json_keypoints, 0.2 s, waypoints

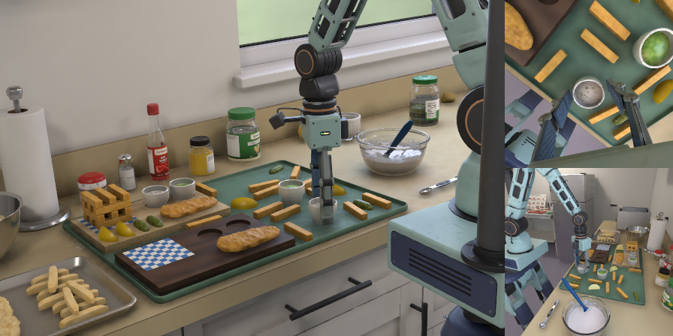R 395 69 45, 0 0 -100, 91 -42 0, 70. Base. Camera -625 803 541, 82 -47 -32, -51 -86 -6
{"arm": {"points": [394.6, 69.3, 165.4, 354.0, 88.0, 45.3, 435.4, 49.8, 45.5]}, "base": [0.0, 0.0, 0.000]}

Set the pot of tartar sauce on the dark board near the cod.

{"arm": {"points": [394.5, 69.3, 165.2, 360.9, 84.7, 45.1, 428.5, 53.0, 45.3]}}
